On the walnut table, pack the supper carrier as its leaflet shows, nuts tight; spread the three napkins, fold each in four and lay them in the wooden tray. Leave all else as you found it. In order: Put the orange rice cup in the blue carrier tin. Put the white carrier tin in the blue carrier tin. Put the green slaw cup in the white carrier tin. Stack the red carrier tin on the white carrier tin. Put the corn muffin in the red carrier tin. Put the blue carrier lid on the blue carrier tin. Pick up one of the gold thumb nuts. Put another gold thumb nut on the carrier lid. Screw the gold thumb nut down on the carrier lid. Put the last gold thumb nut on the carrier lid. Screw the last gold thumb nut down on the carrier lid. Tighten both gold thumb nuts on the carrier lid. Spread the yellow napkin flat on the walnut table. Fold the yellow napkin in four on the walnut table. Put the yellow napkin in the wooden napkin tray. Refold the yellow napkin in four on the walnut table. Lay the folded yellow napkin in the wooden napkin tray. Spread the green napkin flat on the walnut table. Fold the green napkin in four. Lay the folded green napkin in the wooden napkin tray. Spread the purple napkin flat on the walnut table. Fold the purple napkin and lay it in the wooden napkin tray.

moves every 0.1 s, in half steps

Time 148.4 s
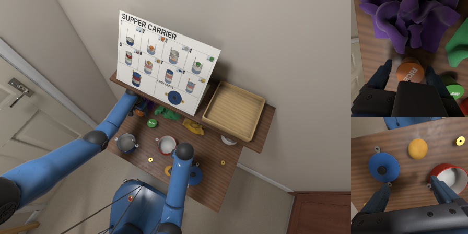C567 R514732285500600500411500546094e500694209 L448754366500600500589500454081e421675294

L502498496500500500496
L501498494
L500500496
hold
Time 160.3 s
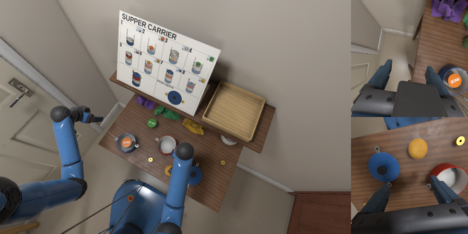C567 R514732285500600500411500546094e500694209 L392721344519591538589500454080e398695249

R503498499501498498500
R509496500501494498500
R515496500502488496500
R522494501501484494495
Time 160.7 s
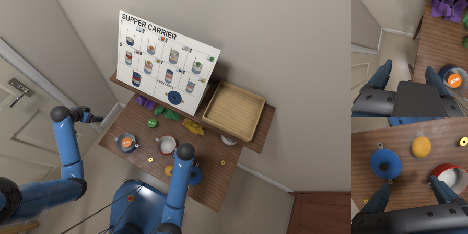C567 R517731285502600501408502540094e500694209 L392721344519591538589501454080e398695249

R530490501502478490500
R537488502503472488493
R541488502503470488500
R543486502503468488497
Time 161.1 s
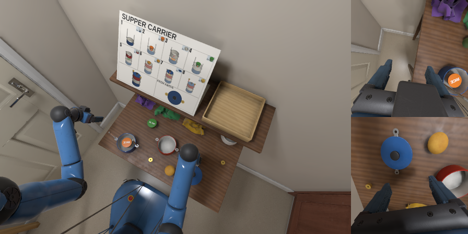C567 R525728286510599505402509520084e501694209 L392721344519591538589501454080e398695249

R543486502504468486500
R541486502504468486497
R541486502504468486500
R541488502504468486497
